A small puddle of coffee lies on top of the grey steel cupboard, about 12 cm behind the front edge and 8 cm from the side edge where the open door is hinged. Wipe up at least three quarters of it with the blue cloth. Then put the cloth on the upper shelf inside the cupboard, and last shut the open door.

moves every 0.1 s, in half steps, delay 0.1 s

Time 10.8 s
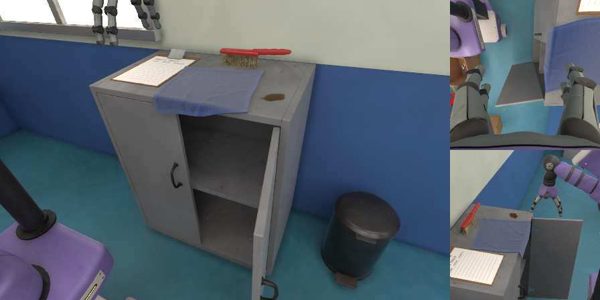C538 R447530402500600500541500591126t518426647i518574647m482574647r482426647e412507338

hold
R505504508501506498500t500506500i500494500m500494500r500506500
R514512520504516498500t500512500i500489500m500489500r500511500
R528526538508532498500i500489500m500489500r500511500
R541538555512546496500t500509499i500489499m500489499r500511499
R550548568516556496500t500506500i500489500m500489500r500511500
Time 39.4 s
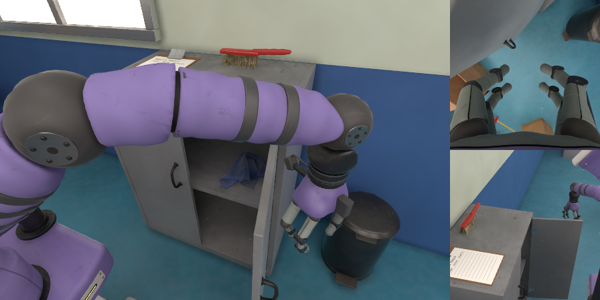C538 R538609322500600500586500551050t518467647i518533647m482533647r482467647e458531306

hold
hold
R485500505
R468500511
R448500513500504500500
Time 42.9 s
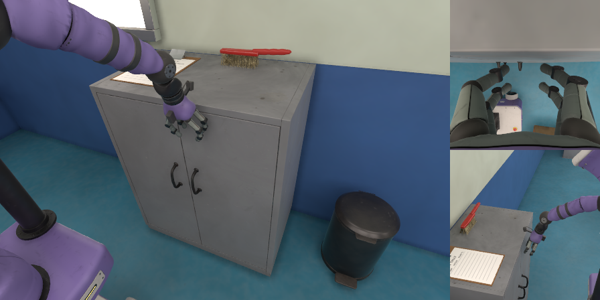C538 R468609416513594531592500461050t518467647i518533647m482533647r482467647e419509337

hold
R498500499
R498498496t500497500i500502500m500502500r500498500
R493492481t500492500i500508500m500508500r500492500
R485480463497500501500t500487500i500513500m500513500r500487500
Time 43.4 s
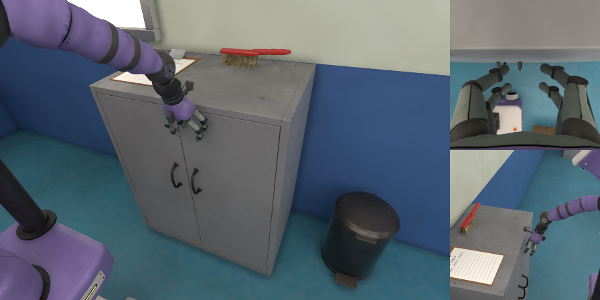C538 R467608413513594531592500461059t518462647i518537647m482537647r482463647e418508335

R475452441492500502500t500483500i500517500m500517500r500483500
R464428429485500505500t500482500i500519500m500519500r500481500
R468414434481500507500t500483500i500519500m500519500r500481500
R481416451478502510500t500482499i500519499m500519499r500481499
R489434468481502507500t500482499i500518499m500518499r500482499
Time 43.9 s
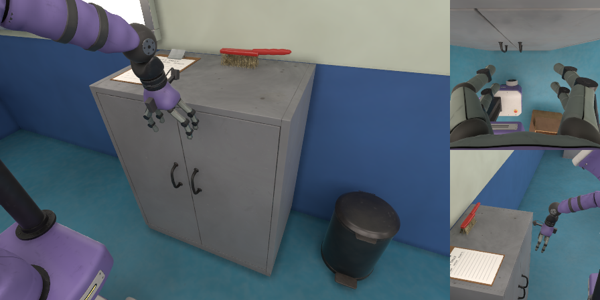C538 R459588397507598517592500460113t518435647i518564647m482564647r482436647e407501324

R495456481487500506500t500489500
R498478492r500493500
Rt500498500
Rt500499500
hold
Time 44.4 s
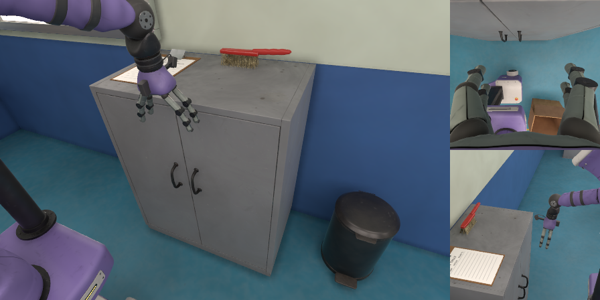C538 R459584395505599513592500460126t518426646i518574646m482574646r482425647e407501323

hold
hold
R496500502
R497500505
R497500505
